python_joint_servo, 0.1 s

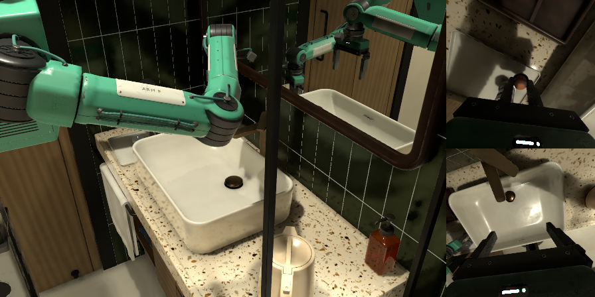R joints 69 8 -70 81 -114 102 -113, 607 45 1178, 0 0 -100, 0 -100 0, 110. L joints 2 33 -5 89 33 -88 24, 474 456 885, 0 1 -100, 35 -94 0, 28. Torso joints 898. Base. Camera 138 -1040 1746, 33 78 -52, 91 -41 -3
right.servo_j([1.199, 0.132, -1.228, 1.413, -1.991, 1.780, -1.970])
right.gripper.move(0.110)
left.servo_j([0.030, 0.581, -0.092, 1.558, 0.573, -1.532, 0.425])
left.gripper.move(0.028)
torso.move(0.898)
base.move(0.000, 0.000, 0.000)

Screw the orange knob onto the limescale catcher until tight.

right.servo_j([1.199, 0.133, -1.228, 1.414, -1.992, 1.781, -1.969])
left.servo_j([-0.022, 0.628, -0.048, 1.689, 0.619, -1.610, 0.436])
left.gripper.move(0.019)
